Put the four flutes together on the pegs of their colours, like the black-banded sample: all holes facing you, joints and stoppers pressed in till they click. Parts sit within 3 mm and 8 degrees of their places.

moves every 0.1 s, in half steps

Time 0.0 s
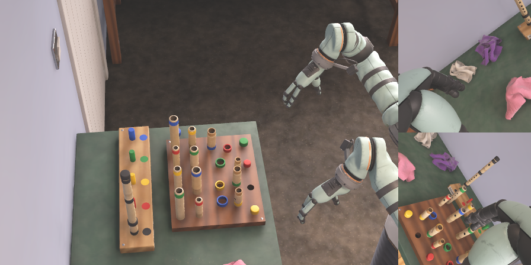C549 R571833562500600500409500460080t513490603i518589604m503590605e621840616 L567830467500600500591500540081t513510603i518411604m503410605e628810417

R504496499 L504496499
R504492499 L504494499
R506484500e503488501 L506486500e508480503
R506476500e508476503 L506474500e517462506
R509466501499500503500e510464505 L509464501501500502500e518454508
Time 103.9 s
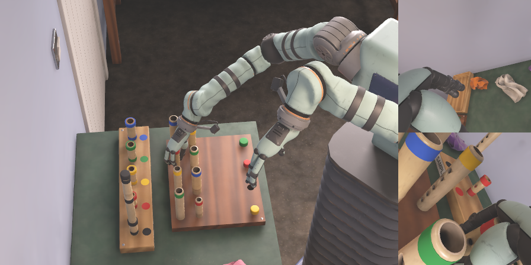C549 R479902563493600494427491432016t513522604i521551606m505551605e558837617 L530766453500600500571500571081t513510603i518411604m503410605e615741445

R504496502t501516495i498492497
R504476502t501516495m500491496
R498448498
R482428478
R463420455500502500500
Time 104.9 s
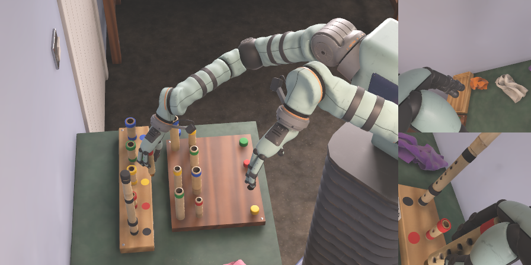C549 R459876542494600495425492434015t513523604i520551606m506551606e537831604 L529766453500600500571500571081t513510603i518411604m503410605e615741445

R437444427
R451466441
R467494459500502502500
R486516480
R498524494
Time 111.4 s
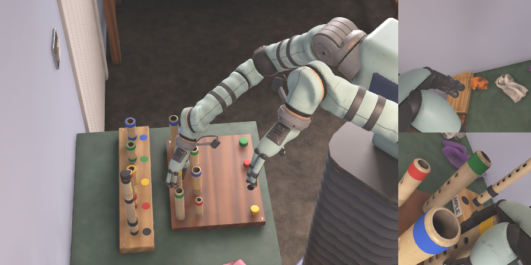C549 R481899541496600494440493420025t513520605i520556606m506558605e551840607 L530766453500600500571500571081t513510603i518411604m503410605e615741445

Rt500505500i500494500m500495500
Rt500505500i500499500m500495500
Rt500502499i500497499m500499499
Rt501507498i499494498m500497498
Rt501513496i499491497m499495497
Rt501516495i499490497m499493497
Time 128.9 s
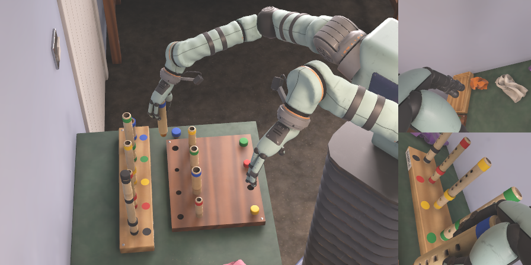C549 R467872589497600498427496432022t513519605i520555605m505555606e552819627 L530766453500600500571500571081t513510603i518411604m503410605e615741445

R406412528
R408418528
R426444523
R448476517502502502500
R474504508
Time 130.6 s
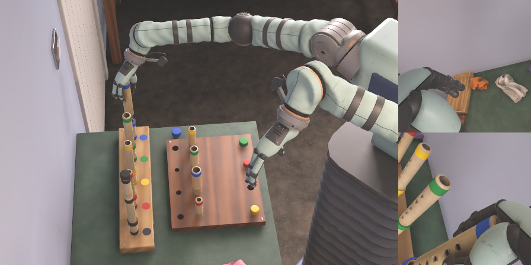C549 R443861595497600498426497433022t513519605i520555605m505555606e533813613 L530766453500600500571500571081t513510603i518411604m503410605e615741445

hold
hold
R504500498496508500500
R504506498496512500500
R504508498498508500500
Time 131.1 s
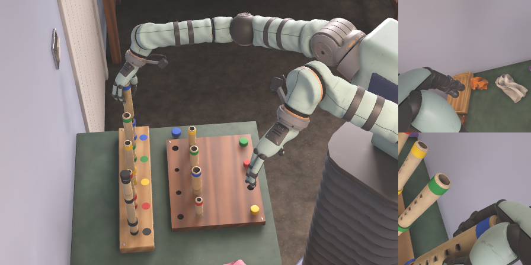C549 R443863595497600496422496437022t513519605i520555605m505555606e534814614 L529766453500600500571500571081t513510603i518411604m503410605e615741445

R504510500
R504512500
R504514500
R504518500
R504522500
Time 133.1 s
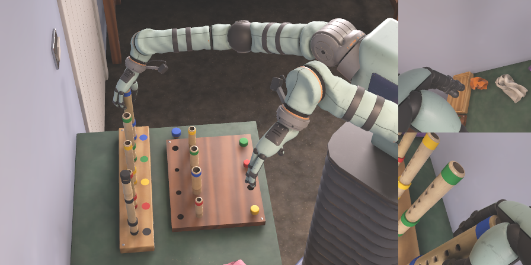C549 R443869595497600495426495433026t513517605i520556605m505557606e532817610 L529766453500600500571500571081t513510603i518411604m503410605e615741445

R506494500t500498500i500502500m500502500
R504490500t500495500i500507500m500507500
R504482500t500490500i500512500m500512499
R504460500t500492500i500511500m500511499
R504436500t500496500
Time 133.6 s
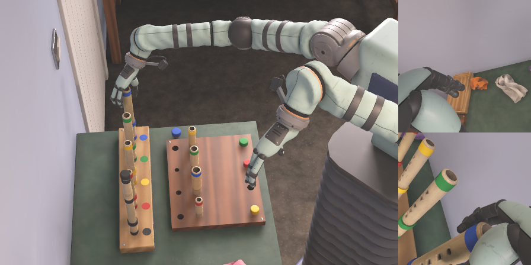C549 R443863595497600496426495433047t513509605i520568605m505569605e533815612 L529766453500600500571500571081t513510603i518411604m503410605e615741445

R504404498
R510390490
R535432457
R559488423500500502500
R570524407
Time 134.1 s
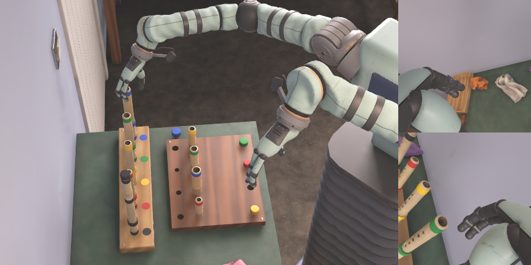C549 R451849583496600497426495433049t513508605i520569605m505570605e538808621 L530766453500600500571500571081t513510603i518411604m503410605e615741445

R572542403
R572550401496498500500
R572552401
R572550401
R572548401498498502500
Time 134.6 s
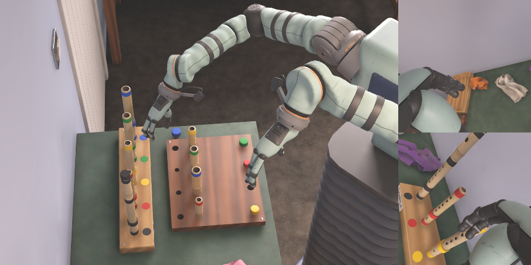C549 R470863557496600496426494433048t513508605i520569605m505570605e543814623 L529766453500600500571500571081t513510603i518411604m503410605e615741445

R574548401e509562472
R572548401e511574462
R572548403496500500500
R570548403496498502500
R568548407
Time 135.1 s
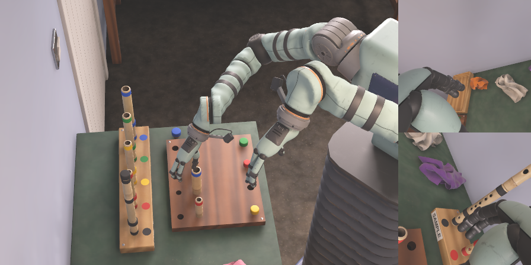C549 R489877529494600494427491432049t513508605i520569605m505570605e547833613 L530766453500600500571500571081t513510603i518411604m503410605e615741445

R562550415
R541552447
R518548480
R508528496
hold
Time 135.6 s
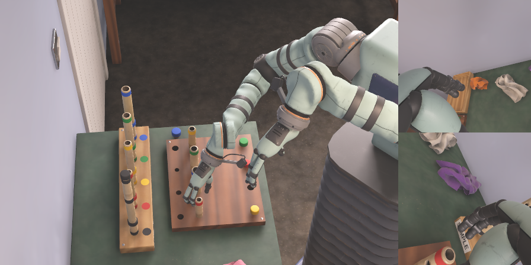C549 R496889520494600494427491432049t513508605i520569605m505570605e552844603 L530766453500600500571500571081t513510603i518411604m503410605e615741445

R502498502
hold
hold
hold
R500496500
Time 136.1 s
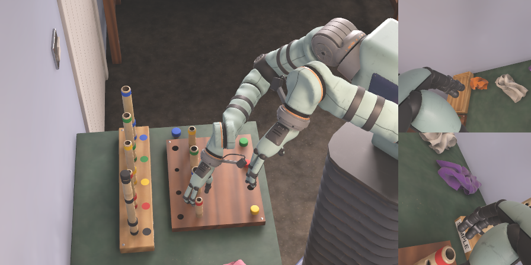C549 R496889520494600494427491432049t513508605i520569605m505570605e552844603 L530766453500600500571500571081t513510603i518411604m503410605e615741445

hold
hold
hold
hold
R502522500t500504500i500497500m500497500
R502550502t500507500i500495500m500495500
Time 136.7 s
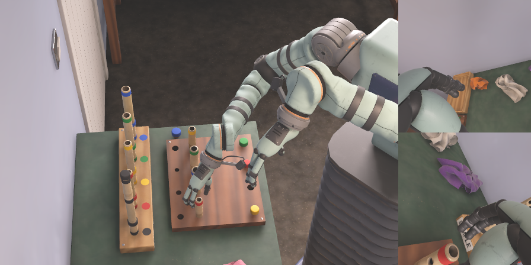C549 R496893520494600494427491432045t513510605i520568605m505569605e552844602 L530766453500600500571500571081t513510603i518411604m503410605e615741445

R504572502i500495500
R504582500500500502500t500505500i500495500m500495500
R502564500t500504500i500495500m501495500
R502540500t500504500i500495500m501495500
R504518500t500504500i500495500m500495500
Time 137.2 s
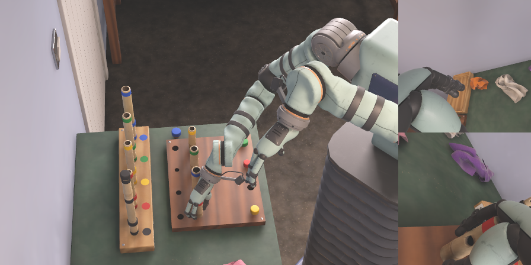C549 R496909520493600493427491432030t513518605i520560605m506561605e555849598 L530766453500600500571500571081t513510603i518411604m503410605e615741445

Rt500504500i500495500m500495500
Rt500505500i500495500m500495500
Rt500505500i500495500m500495500
Rt500505500i500494500m500495500
Rt499500500i500494500m500495500
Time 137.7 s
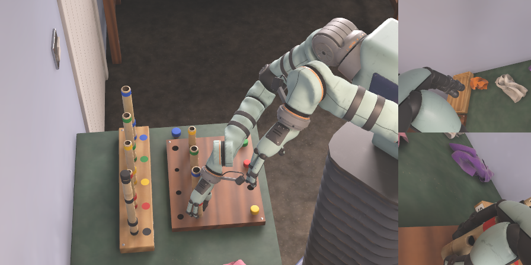C549 R496909520493600493427490432018t513522605i520552606m506553605e555849598 L530766453500600500571500571081t513510603i518411604m503410605e615741445

Ri500494500m500495500
R502498502t500505499i499498499m500499499
R502474502t501512497i499496498m500497498
R498444502t502518495i498494497m499495497
R478416504t502517495i499493497m499494497
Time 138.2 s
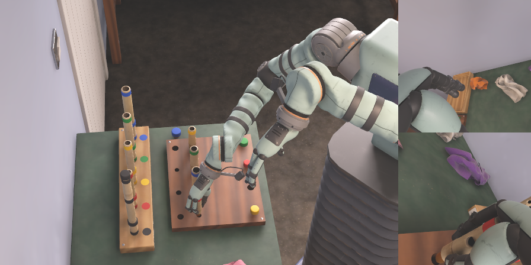C549 R495902520493600494427491432015t513524604i520552605m505552605e555848599 L529766453500600500571500571081t513510603i518411604m503410605e615741445

R452400509500502500500i498492497m500493497
R432398511
R422400511
R418402512
R416404514502502500500
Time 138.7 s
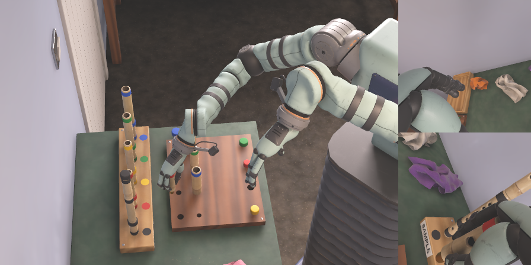C549 R474875523494600494427491433015t513524605i520552605m506552605e539834602 L529766453500600500571500571081t513510603i518411604m503410605e615741445

R416404514t501511497i499494498m499496498
R420404513500502502500
R420404513t501512497i499493498
R422408513t501513496m500494498e457456467
R436438511500502500500t501515496i499492498
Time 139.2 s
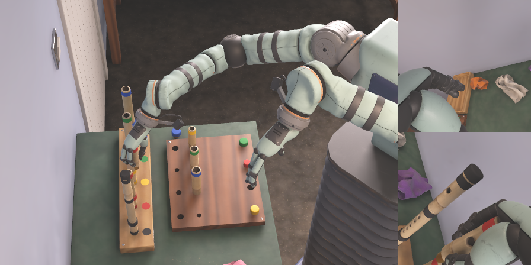C549 R451851527493600494426491434015t513524605i520552605m505552605e525819596 L530766453500600500571500571081t513510603i518411604m503410605e615741445

R454474507t501516495i499491497
R476502502m500493497
R496518502
R504520502
R506512500
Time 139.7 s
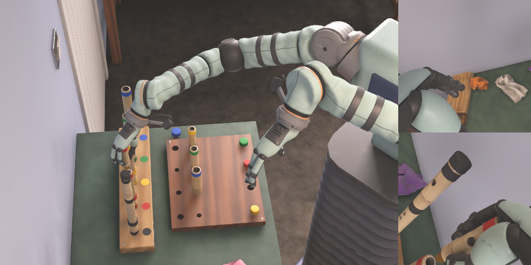C549 R446854528494600494425492434014t512525604i521551605m505552605e523818592 L529766453500600500571500571081t513510603i518411604m503410605e615741445

R504504500
hold
hold
hold
R506500500498504502500
R508506500498508502500t503515495
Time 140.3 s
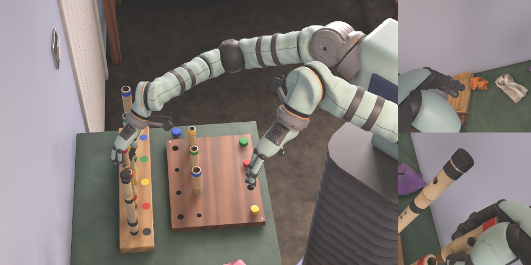C549 R446855528493600494425491435014t512525604i521551605m505552605e523819592 L529766453500600500571500571081t513510603i518411604m503410605e615741445

R508510500
R504510500
R502512500
R504516500
R504518500
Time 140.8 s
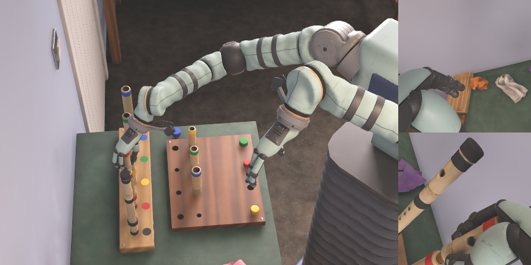C549 R447859528493600494423490437014t513524604i521551605m505552605e524822592 L530766453500600500571500571081t513510603i518411604m503410605e615741445

R504520500
R502524502
R500522502
R498524502
R498520502500502500500
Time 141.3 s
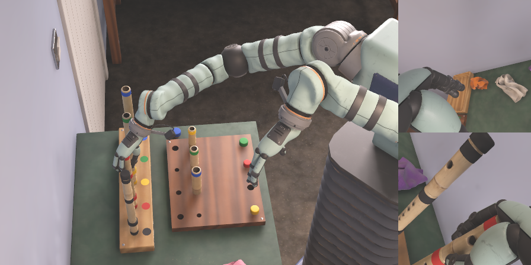C549 R447863528492599493423489437014t513524604i521551605m505552605e525823591 L530765453500600500571500571081t513510603i518411604m503410605e615741445

R502510502502508500500
R504498500502512498500
R504496500
R502498500
hold
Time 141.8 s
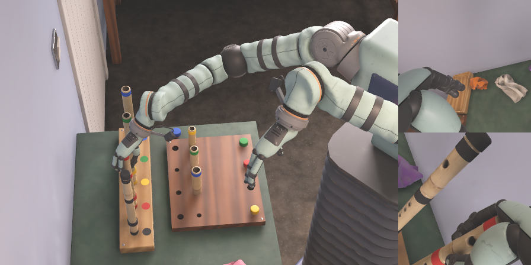C549 R446862528492600494419490442014t513524604i521551605m505552605e525823591 L529766453500600500571500571081t513510603i518411604m503410605e615741445

hold
R506496500t501512497i498494498m500495498
Rt500504499i499498499m500498499
Rt500499500i500501500m500501500
Rt500499500m500501500
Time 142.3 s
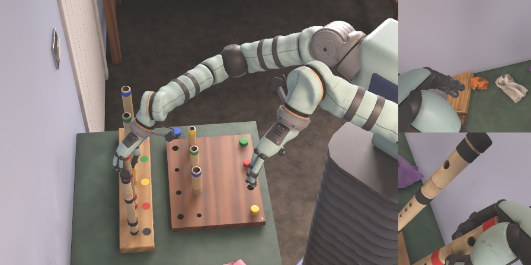C549 R447862528492600494420490441016t512523604i520552605m506553605e525823591 L530766453500600500571500571081t513510603i518411604m503410605e615741445

R504496500t500499500i500502500m500502500
Rt500498500i500502500m500502500
R504490502t500495500i500507500m500506500
R504482502t500490500i500512500m500511500
R504460500t500486500i500516500m500515500
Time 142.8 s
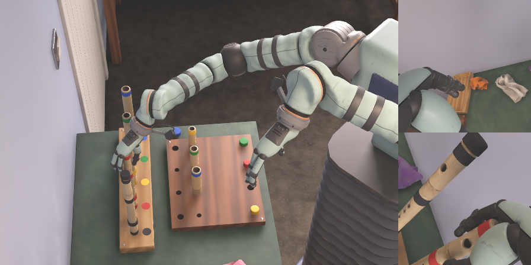C549 R447860528492600494420490441034t512515605i521562606m506562605e525823592 L529766453500600500571500571081t513510603i518411604m503410605e615741445

R502434500t500490500
R504402502i499506500
R512390510
R539436543500498500500
R563496577500496500500e546492589
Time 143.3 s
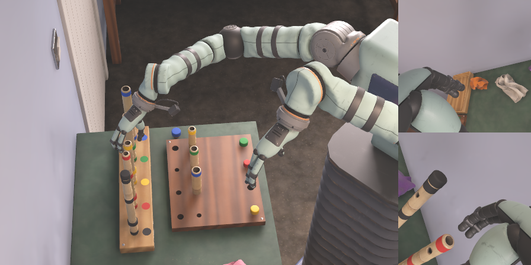C549 R452841534492599494420490441050t512508605i520571606m506571605e524813600 L529766453500600500571500571081t513510603i518411604m503410605e615741445

R576536595500496498500e566508595
R576552597502494498500e576512591
R576558595502494498500e582514580
R576560593502494498500e589518572
R576558593502494498500e595518564
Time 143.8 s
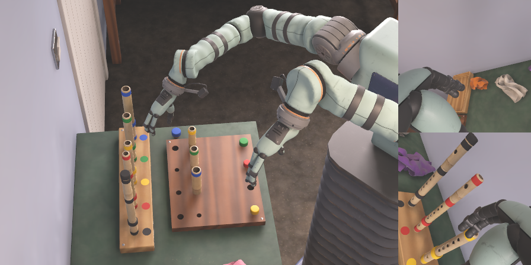C549 R472855560493600495423491436050t512508605i520571606m506571605e545816624 L530766454500600500571500571081t513510603i518411604m503410605e615741445

R578560595502494498500e599518556
R578560597502494498500e601516548
R574562595502496498500e597514536
R561578579500496498500e582524516
R547590559500496498500e560534499
